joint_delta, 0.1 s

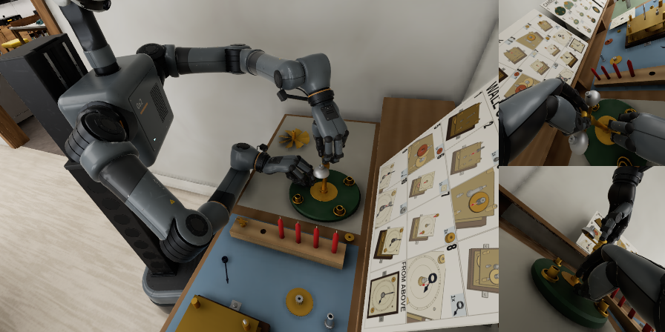R joints 40 41 -81 107 -32 -102 109, 563 -122 42, 64 -32 -70, 63 -32 71, 11, tips 17 33 123, 25 61 124, 6 61 124, -13 40 67. L joints 79 24 -61 80 82 -61 -3, 604 -147 160, 0 -2 -100, -33 94 -2, 13, tips 18 -32 124, 25 -61 125, 6 -63 125, -14 -42 56. Torso joints 564. Base. Camera 475 -691 629, -11 74 -66, 99 2 -14

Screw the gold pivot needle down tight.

R498501499496504505501513t498487502i500500500m500500500r500500500 L501498501495501500498487t499493498i500503499m500504498r500499500 B500500500
